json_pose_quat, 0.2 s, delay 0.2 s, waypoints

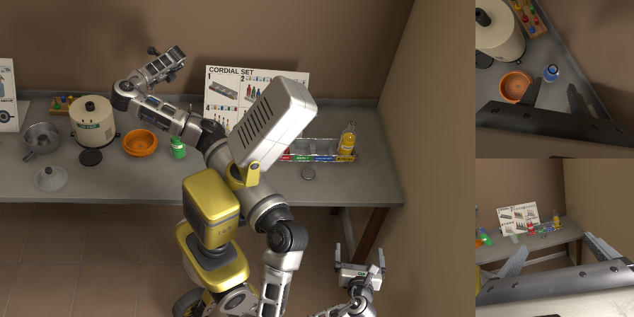R 249 -324 299, 65 75 -16, 76 -64 7, 110. L 88 682 249, -14 48 -87, 96 28 0, 51. Base. Camera -548 -783 1588, 39 54 -75, 85 -52 6
{"right": {"position": [0.249, -0.324, 0.299], "rotation": [0.247, -0.679, -0.341, -0.600], "gripper": 0.110}, "left": {"position": [0.088, 0.682, 0.249], "rotation": [0.207, -0.581, -0.772, -0.155], "gripper": 0.051}, "base": [0.000, 0.000, 0.000]}

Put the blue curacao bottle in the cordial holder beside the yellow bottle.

{"left": {"position": [0.080, 0.691, 0.243], "rotation": [0.209, -0.570, -0.780, -0.152]}}
